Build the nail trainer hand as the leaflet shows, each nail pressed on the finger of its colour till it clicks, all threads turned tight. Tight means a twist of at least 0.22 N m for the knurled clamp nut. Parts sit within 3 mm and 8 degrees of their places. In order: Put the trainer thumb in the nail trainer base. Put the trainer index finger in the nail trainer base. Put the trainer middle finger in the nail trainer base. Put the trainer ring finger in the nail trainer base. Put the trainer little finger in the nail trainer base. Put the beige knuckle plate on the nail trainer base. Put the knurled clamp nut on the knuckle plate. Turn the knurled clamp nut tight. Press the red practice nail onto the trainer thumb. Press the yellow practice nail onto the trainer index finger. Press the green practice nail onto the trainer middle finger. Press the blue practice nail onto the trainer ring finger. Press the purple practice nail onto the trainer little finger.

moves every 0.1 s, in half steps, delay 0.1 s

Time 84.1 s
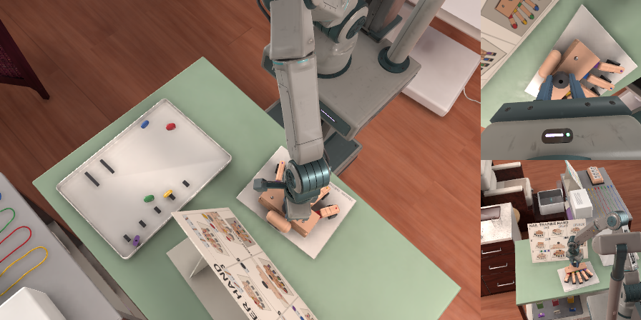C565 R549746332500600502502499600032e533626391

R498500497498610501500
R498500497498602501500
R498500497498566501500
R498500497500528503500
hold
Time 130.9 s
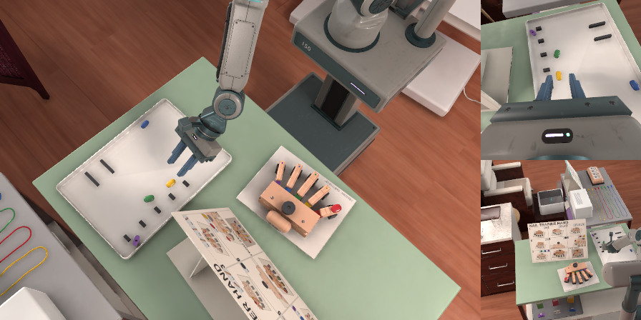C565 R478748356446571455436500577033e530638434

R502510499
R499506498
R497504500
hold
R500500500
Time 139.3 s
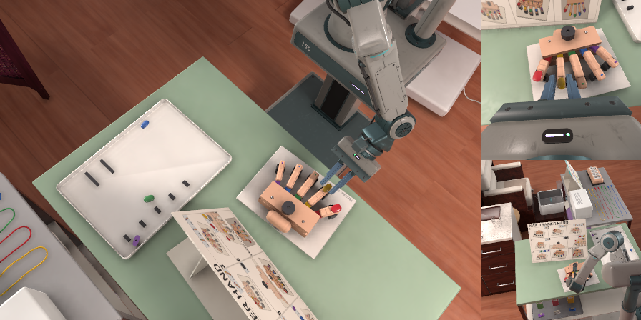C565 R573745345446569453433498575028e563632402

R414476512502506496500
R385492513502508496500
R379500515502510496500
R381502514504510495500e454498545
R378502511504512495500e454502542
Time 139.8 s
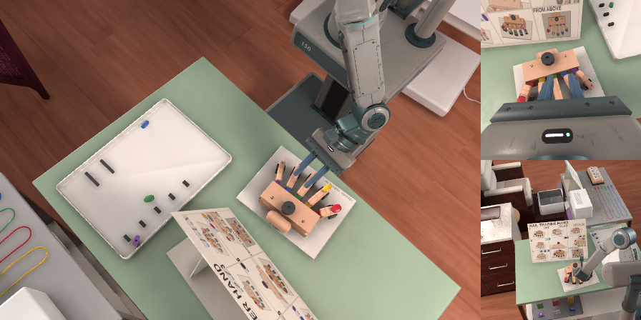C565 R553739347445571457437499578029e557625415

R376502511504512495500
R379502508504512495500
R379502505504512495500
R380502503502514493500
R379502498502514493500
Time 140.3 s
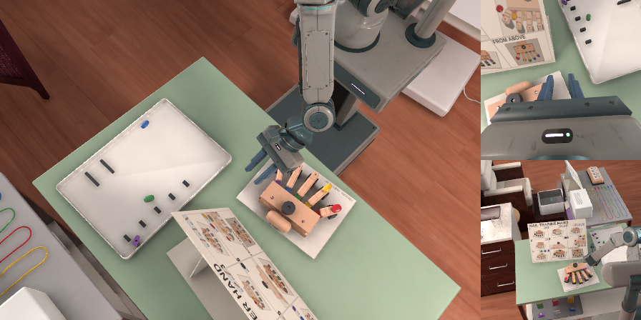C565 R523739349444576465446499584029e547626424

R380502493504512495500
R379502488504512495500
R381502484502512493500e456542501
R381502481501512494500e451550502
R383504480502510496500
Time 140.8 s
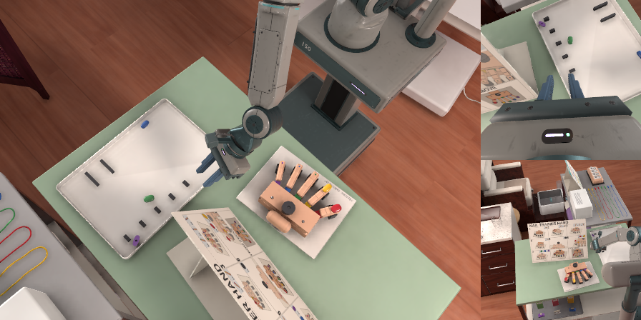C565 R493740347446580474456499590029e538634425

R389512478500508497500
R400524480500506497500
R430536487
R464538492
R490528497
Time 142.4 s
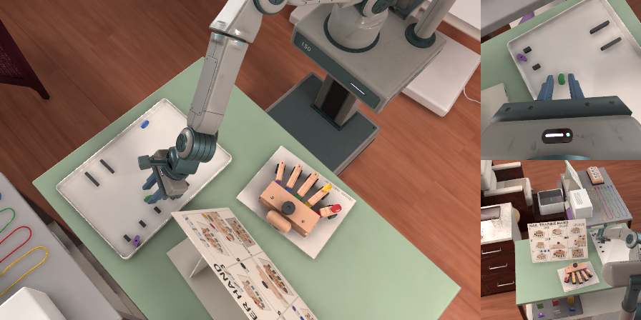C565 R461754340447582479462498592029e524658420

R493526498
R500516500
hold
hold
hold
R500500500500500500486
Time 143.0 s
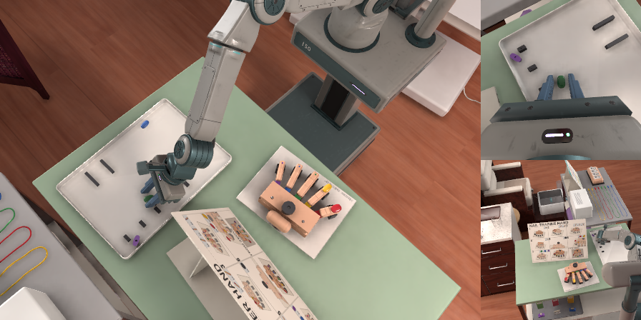C565 R460759339447582480462498593029e523663418

hold
hold
hold
hold
hold
R500478500500500500492
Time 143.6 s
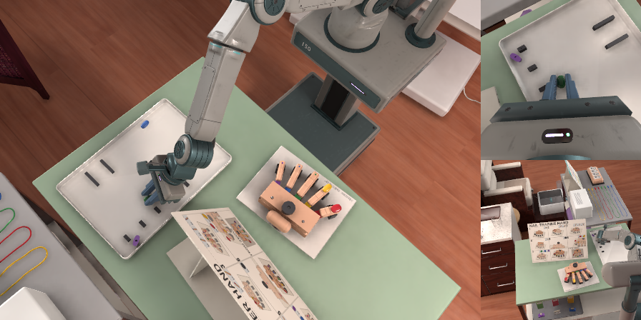C565 R460759339447582480462498593017e523663418

R506454501500498500492
R522428506500496500492
R546426515500492500500
R574442525500488500500
R597470533499486498500
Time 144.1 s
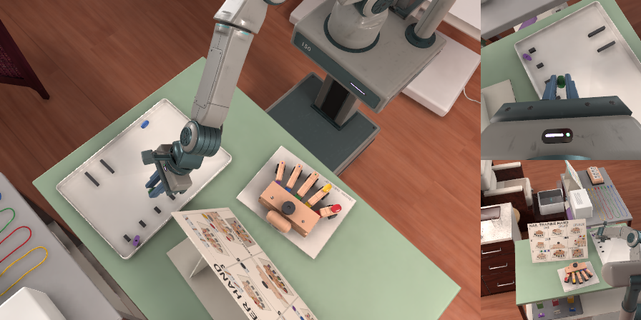C565 R466745341447582478459498591017e526653422

R608490534500486497500e536430528
R612496533502486499500e537438522
R613498531502484499500
R614500529500482500500
R613500528500482497500
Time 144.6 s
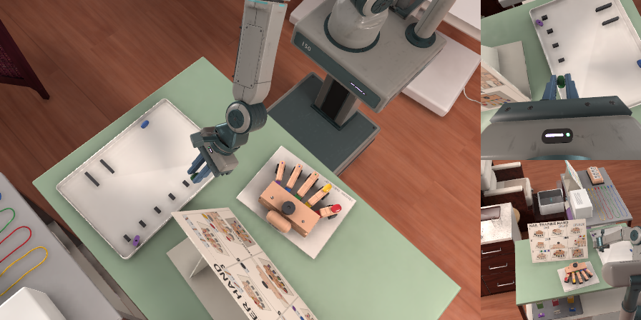C565 R493742349450582471447498585016e535635428

R615500527500482497500
R614498522502482499500
R616498518500482500500e528472511
R616498515500482500500e525478506
R615498514500482500500
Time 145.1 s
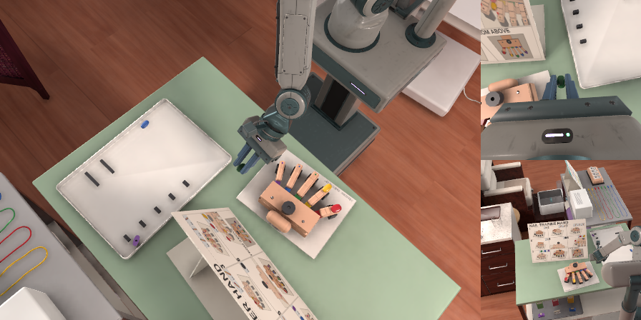C565 R521742356456582463435498576016e544625431

R616498508502482499500
R618498504502484499500
R618498501502486499500
R617498503500486500500
R611500502500488500500
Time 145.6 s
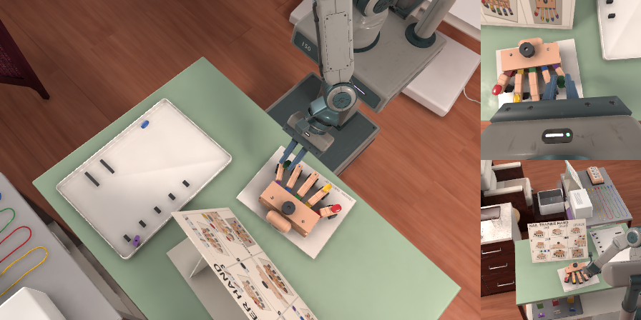C565 R550741358461582458425498566016e552621429

R603504501499492498500
R577512500
R550518500
R523516500
R508512501
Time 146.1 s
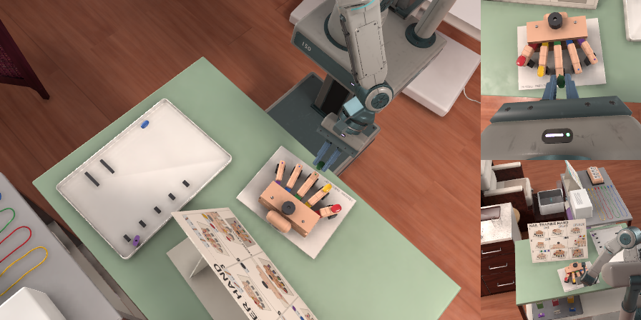C565 R570743358464582456421499562016e557622421

R500506500
hold
R499502498
hold
hold
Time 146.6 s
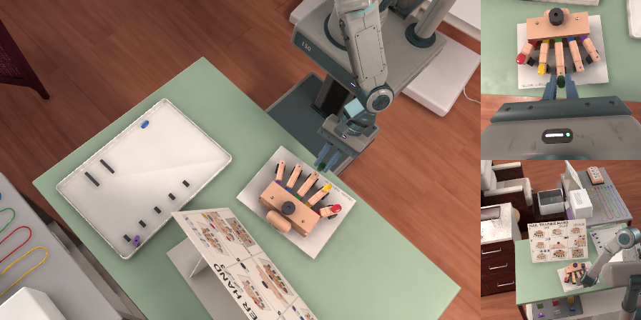C565 R570744358464582455421499562016e556623419

hold
R492502493501498502500
R486506485
R482508479
R483508480e484514495
R490506487
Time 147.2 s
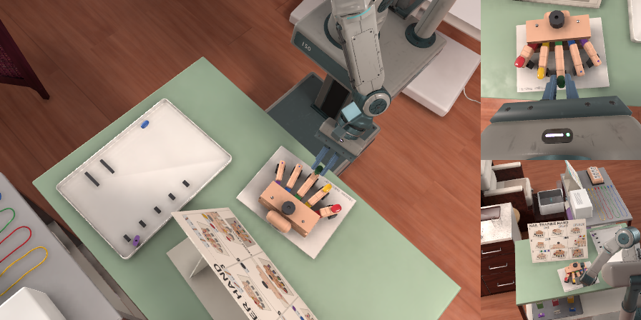C565 R568746356464582456421498561016e555625418

R496508495
R500510500
R500512500
R500512500
R500516500
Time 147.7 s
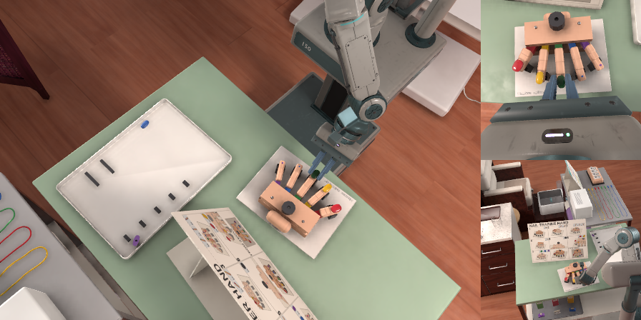C565 R567747354464582455421498561016e553627416

R500520500
R500522500
hold
hold
hold
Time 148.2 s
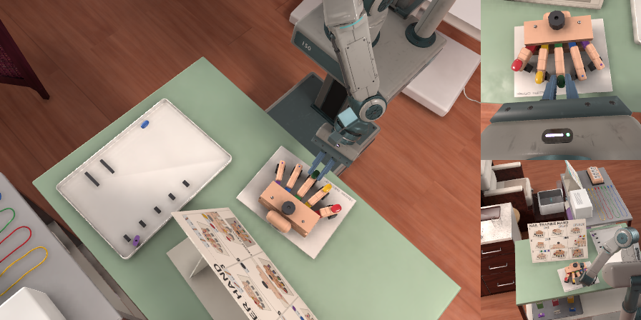C565 R567748354463581455421498561017e552629415

R500510500
R500502500
R500496500
R500490500
R500490500
hold
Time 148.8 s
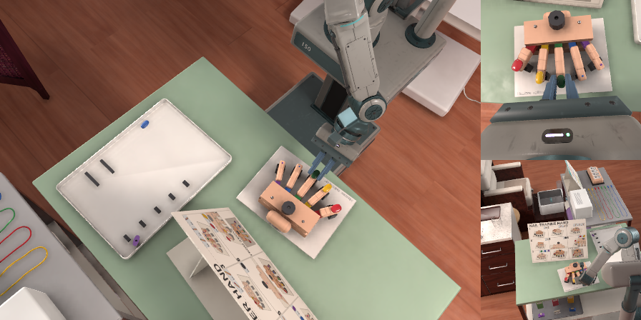C565 R567748354464582456421498561017e553627416

hold
R500494500500500500510
R500496500500500500505
hold
hold
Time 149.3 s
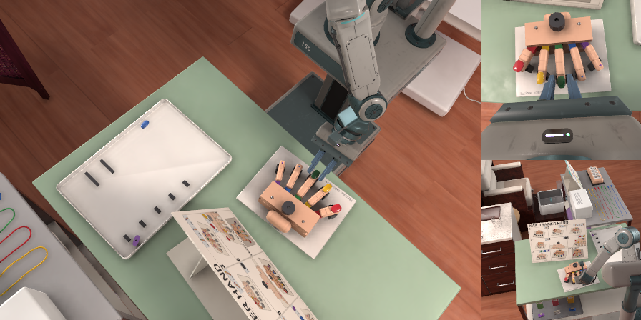C565 R567747354464582456421498561022e554626417

hold
hold
R498478501
R490460503498502501500
R460456513498510501500
R425474523498522501500
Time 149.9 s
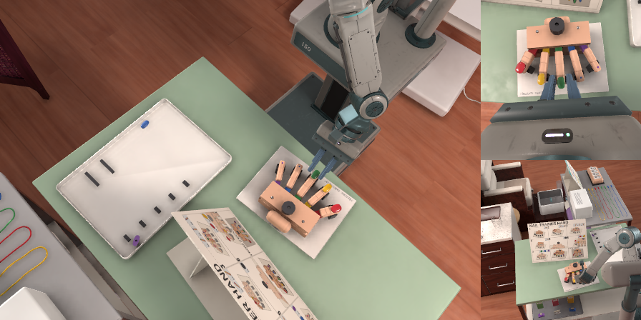C565 R566743354464582456421498562022e556623420

R396488531497532502500
R388498534495538504500e475502526
R385500536496544505500e470508520
R386502538496548505500
R386502538498550507500
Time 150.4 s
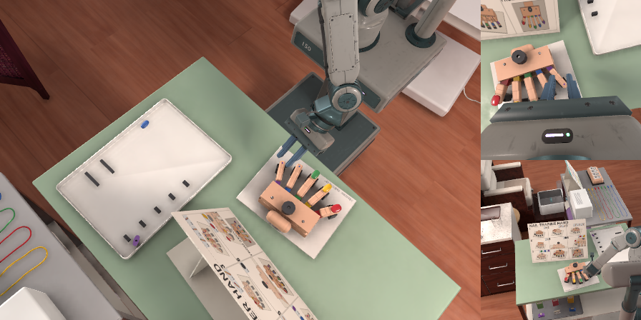C565 R543740361451580465441499580022e552621428

R387502539498552507500
R387502539498554507500
R388502541498554507500
R390500540499554508500
R390500540500554507500e464532495
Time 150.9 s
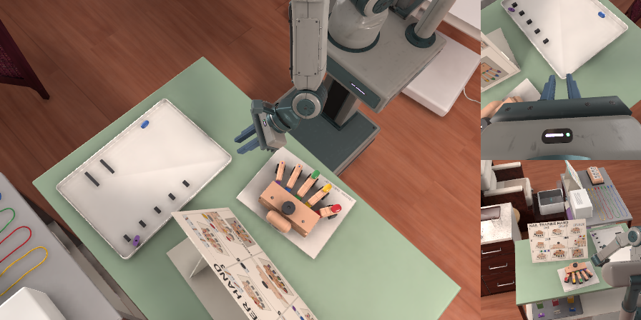C565 R515740371436576489482499598022e546624429

R390500540500554507500e461536494
R391502541500554507500e460540493
R393502540503550508500e463542490
R394502539503548508500e461546492
R394502539502544506500
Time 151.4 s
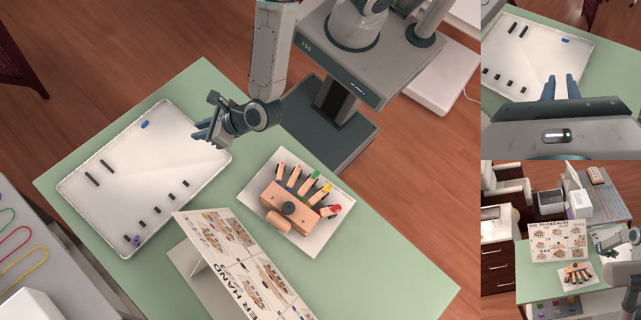C565 R487740380434572520528498596022e537633427

R396504538502540506500
R402514536502534503500
R413526530502526503500
R441536521
R472538509500504503500
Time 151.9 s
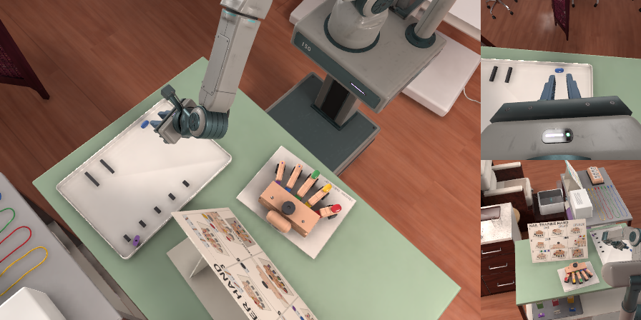C565 R463743389442570542557498582022e527647425

R494528502
R499514498
R500506500
hold
R500502500
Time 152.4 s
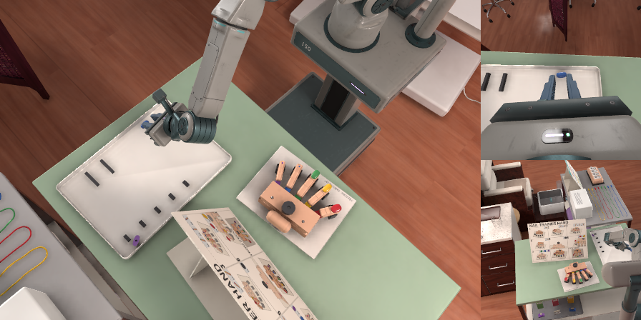C565 R459749390442569543559499581022e525652424

hold
hold
R487506510500500500518
R474514519
R469528526
R476536521502500499500
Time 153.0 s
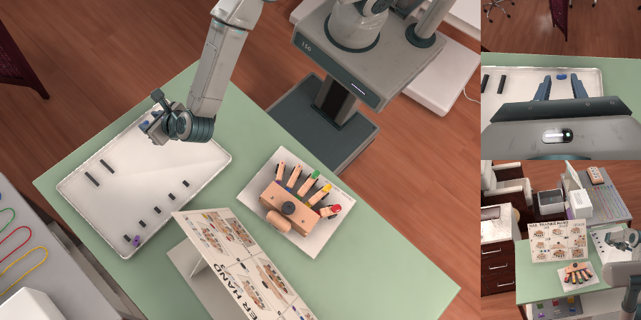C565 R456751392442569543559499581040e524653425

R486536511
R492526503
R500514500
hold
R500500500
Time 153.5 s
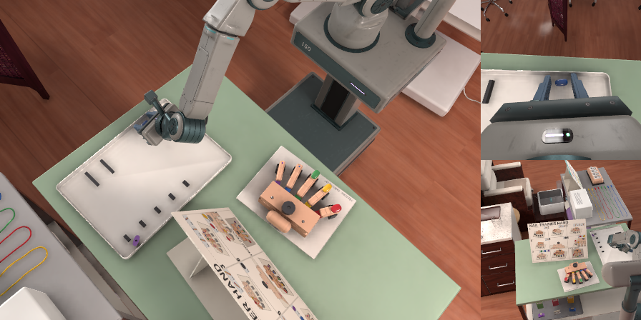C565 R453758395442569544559498581040e521658425

hold
hold
hold
R500500500500500500485
hold
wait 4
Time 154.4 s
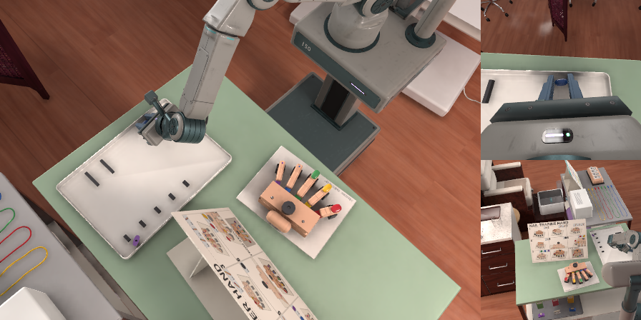C565 R453758395442569544559498581027e521658425

R502498496500500500490
R503498490500500500490
R504498482500500500490
R506500478
R506502481
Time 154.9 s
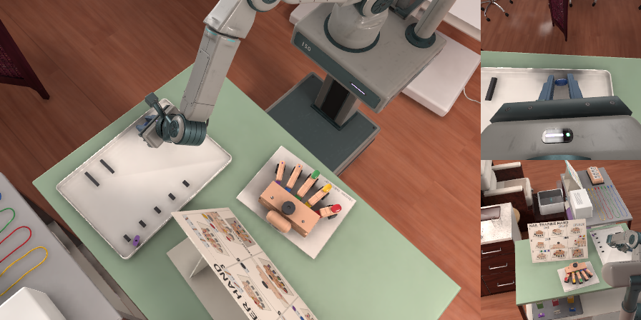C565 R453757392442569544559498581026e522658424

R505504486
hold
R499500496
hold
hold
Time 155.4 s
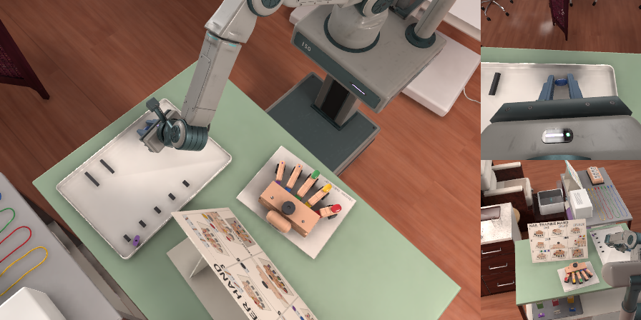C565 R454758390442569544559498581026e522660422

hold
R500500500500500500510
R500500500500500500506
hold
hold
hold
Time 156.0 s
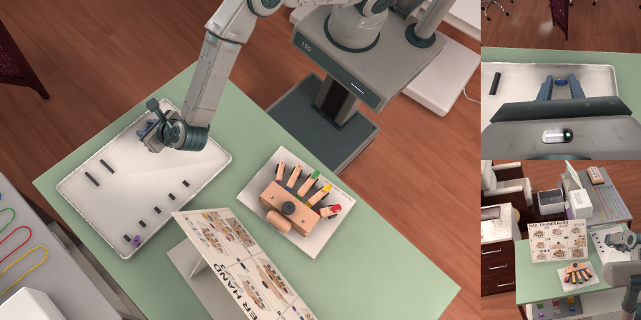C565 R454758390442569544559498581032e522660422

hold
R500492500501492502500
R496482498502480506500
R495480496503464508500e508462521
R494484495504450509500e509458528
R495490494502442503500
R497492492499438496500
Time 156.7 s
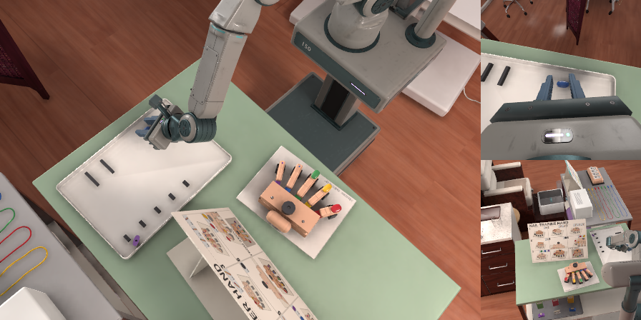C565 R453755389431565531540498592032e523653425

R496494495497438490500
R498498497496438485500
R498502497500440483500
R500502497501440482500
R500504497503440480500
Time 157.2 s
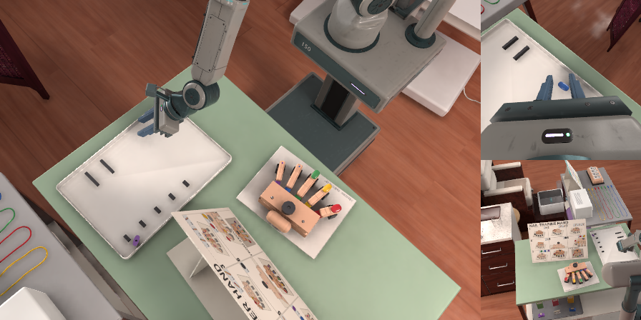C565 R453754388431572493488498599032e524644438

R502506499506440481500
R503508498508440481500
R505510496508440481500
R506506495510442483500
R506506498512448486500
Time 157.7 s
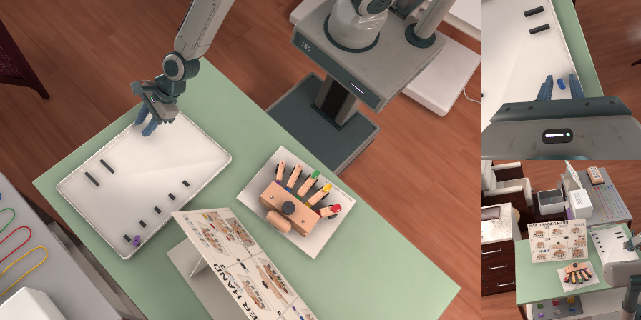C565 R453756387455583467440499580032e527640438

R507510502512462489500
R504512502508474491500
R504510499
R503504500502496499500
hold
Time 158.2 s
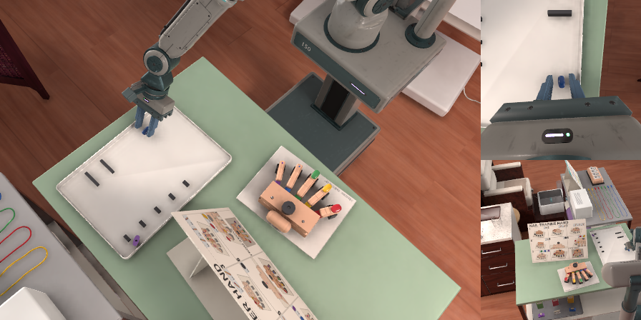C565 R454758387473589463419500559032e529643428

hold
R499500498
R499500498500500500481
hold
hold
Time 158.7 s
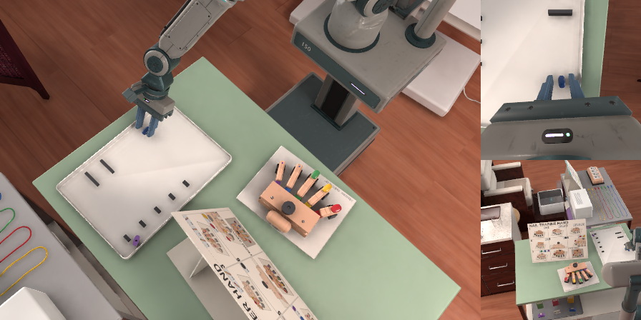C565 R455758387473589463419500559016e529643428

hold
hold
hold
R500502500500500500507
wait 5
R500500500500500500493
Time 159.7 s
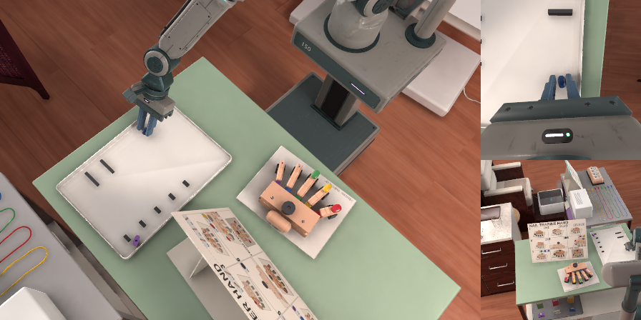C565 R455758387473589463419500559020e529643428

hold
hold
hold
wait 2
R500502500500500500507
R500504500
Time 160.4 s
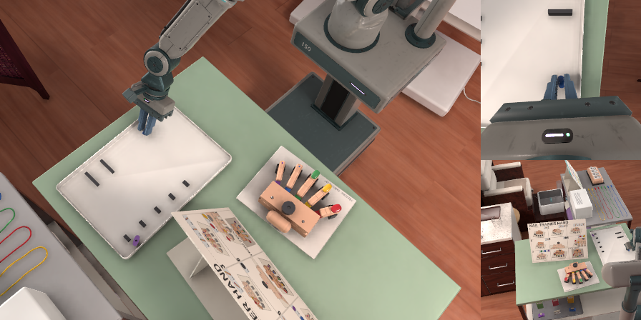C565 R455758387473589463419500559015e529643428

hold
hold
hold
hold
hold
R500500500500500500493
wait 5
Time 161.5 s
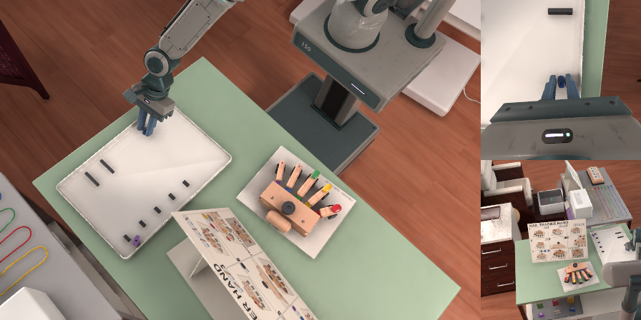C565 R455759387473589463419500559014e528643428

hold
hold
R502476499500500500493
R506450498500500500493
R528426494500498500493
R556426488
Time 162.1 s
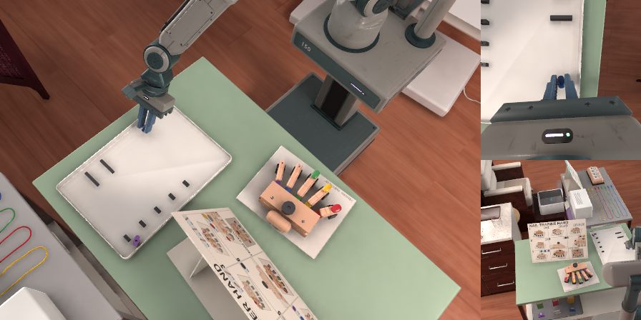C565 R455753387473589463419500559014e531640428

R586444478500496500500
R607472473500494500500
R617492473502494499500
R620496473502494499500
R620496470500494500500
